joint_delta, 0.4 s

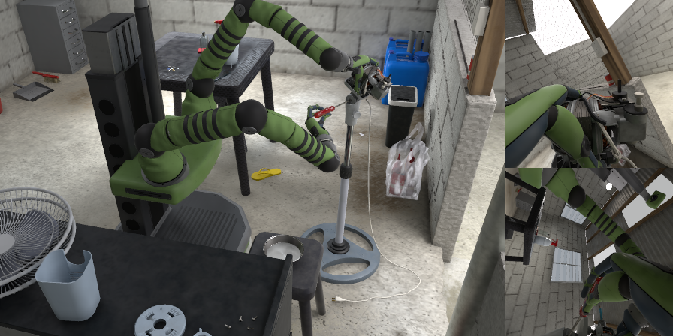R joints -1 61 12 87 -105 -89 -25, 606 141 844, 22 97 4, -84 17 52, 12, tips 7 32 146, 23 52 142, 5 66 144. L joints -34 35 -20 89 -81 68 112, 744 260 938, 29 38 -88, -46 -75 -47, 84, tips 15 8 143, 23 -96 143, 6 -86 143. Torso joints 248. Camera 788 -1491 1712, -23 79 -56, 96 26 -3

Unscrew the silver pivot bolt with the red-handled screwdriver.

R424403427498363609417488t503529496i499497499m500476488 L498500500498502504505485t504468502i498517502m500519494
